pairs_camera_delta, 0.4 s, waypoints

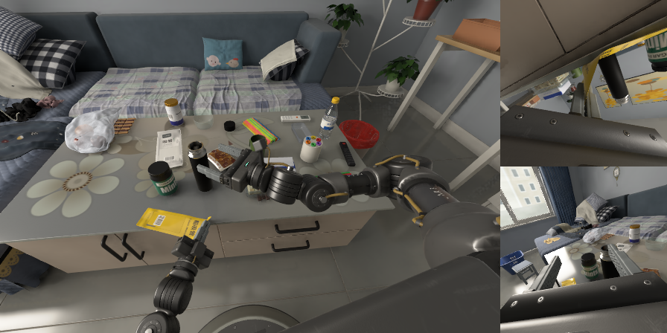R -102 -23 542, -89 -33 33, 46 -63 62, 85. L -148 196 661, 23 -64 73, -74 -60 -30, 2. Base. Camera 1096, 0 -70 -72

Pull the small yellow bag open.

R: position x=+0 y=+1 z=-2 rotation rx=+0.2 ry=-0.1 rz=+0.1 | L: position x=-41 y=-77 z=-57 rotation rx=-0.1 ry=+13.9 rz=-13.0 grip=-2 | base forward=+0 left=+0 turn_left=+0.0
